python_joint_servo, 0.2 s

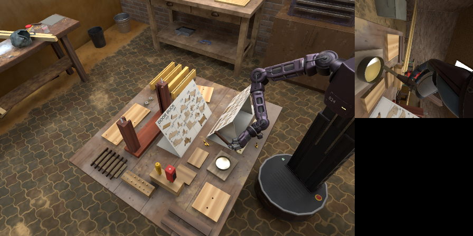R joints 53 45 -96 102 -25 -59 48, 553 -169 174, 67 -49 -57, 68 71 19, 8, tips 8 31 102, 21 49 104, 1 52 105, -8 34 48, -16 30 49. Torso joints 810. Base. Camera 1032 342 1232, -22 -60 -77, -90 43 -8
arm.servo_j([0.927, 0.785, -1.680, 1.781, -0.445, -1.030, 0.845])
arm.gripper.move(0.008)
arm.move_thumb(0.008, 0.031, 0.102)
arm.move_index(0.021, 0.049, 0.104)
arm.move_middle(0.001, 0.052, 0.105)
arm.move_ring(-0.008, 0.034, 0.048)
arm.move_little(-0.016, 0.030, 0.049)
torso.move(0.810)
base.move(0.000, 0.000, 0.000)

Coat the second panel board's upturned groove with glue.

arm.servo_j([0.980, 0.661, -1.681, 1.492, -0.330, -0.883, 0.803])
arm.gripper.move(0.000)
arm.move_thumb(0.015, 0.060, 0.086)
arm.move_index(0.017, 0.034, 0.097)
arm.move_middle(0.004, 0.036, 0.096)
arm.move_little(-0.016, 0.031, 0.048)
